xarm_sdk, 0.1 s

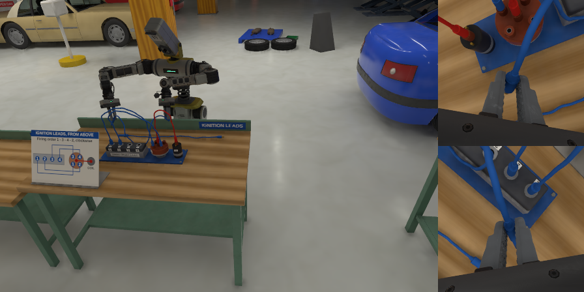R 562 -207 212, 37 25 -89, 87 -44 23, 12. L 472 127 209, 45 12 -88, -36 -88 -31, 15. Base. Camera 1846 969 1013, -78 -29 -55, -31 95 -6
right.set_servo_cartesian([562.3, -207.1, 211.8, 165.4, -22.5, 68.7])
right.set_gripper_position(93)
left.set_servo_cartesian([472.1, 127.1, 208.8, -160.8, -20.6, -29.3])
left.set_gripper_position(120)
base.move(0.0, 0.0, 0.0)

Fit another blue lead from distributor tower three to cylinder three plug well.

right.set_servo_cartesian([567.7, -186.4, 212.4, 165.9, -30.5, 64.8])
right.set_gripper_position(0)
left.set_servo_cartesian([481.9, 115.3, 208.2, -161.7, -28.1, -23.9])
left.set_gripper_position(0)
